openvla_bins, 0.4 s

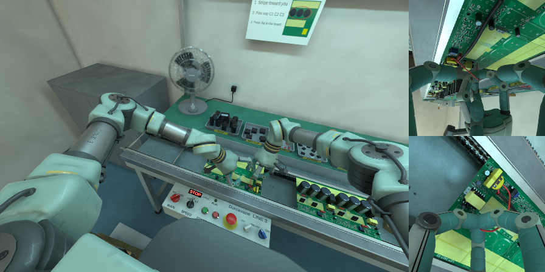R 231 180 680, -20 85 48, -97 -25 3, 0, tips 0 -3 134, 5 5 134, -5 5 134. L 153 153 646, 64 52 56, -45 -33 83, 54, tips 0 36 137, 30 -18 137, -30 -18 137. Base. Head 22 42. Camera 684, 3 -73 -68

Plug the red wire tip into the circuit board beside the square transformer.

128 128 129 128 128 128 67 128 128 128 128 128 128 128 128 128 128 128 128 128 128 128 98 128 128 128 128 128 128 128 128 128 128 128 128 128 128
